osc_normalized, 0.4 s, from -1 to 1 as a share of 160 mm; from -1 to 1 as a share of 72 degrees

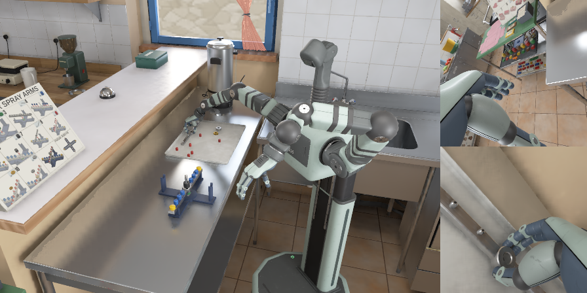R 292 -795 20, 0 1 -100, 73 -68 0, 25, tips 12 19 104, 21 56 106, 5 56 105, -9 34 54. L 494 266 355, 0 0 -100, -100 0 0, 81, tips 13 10 103, 18 -89 104, 3 -89 105, -11 -90 102. Base. Camera 975 1039 1005, -38 -79 -49, -90 43 0

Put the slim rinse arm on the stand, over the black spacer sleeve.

[0.068, 0.144, 0.219, -0.003, 0.004, 0.040, 0.76, 0.007, 0.007, -0.004, -0.003, -0.006, 0.000, 0.000, 0.000, 0.000, 0.000, 0.000, -0.009, 0.000, 0.000, 0.000, 0.000, 0.000, 0.000, -1.00, 0.000, 0.000, 0.000, 0.000, 0.000, 0.000, 0.000, 0.000, 0.000, 0.000, 0.000, 0.000, 0.000, 0.000, 0.000]
